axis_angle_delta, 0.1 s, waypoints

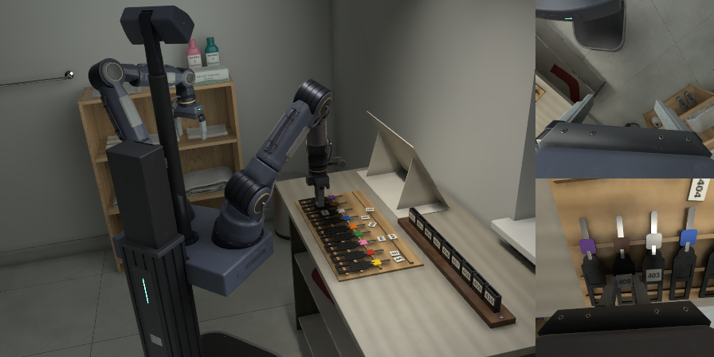R 453 -227 42, 0 0 -100, -71 -70 0, 27. L 357 266 272, 0 0 -100, 0 100 0, 110. Base. Camera -1050 -1055 955, 74 52 -43, 54 -84 -8

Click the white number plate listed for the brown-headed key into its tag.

right position: 0.2 -0.1 -0.6; rotation: 0.05 -0.07 -1.00 0.8; gripper: 0.0
left position: 0.0 0.0 0.0; rotation: 0.09 -1.00 -0.03 0.1
base: 0.0 0.0 0.0
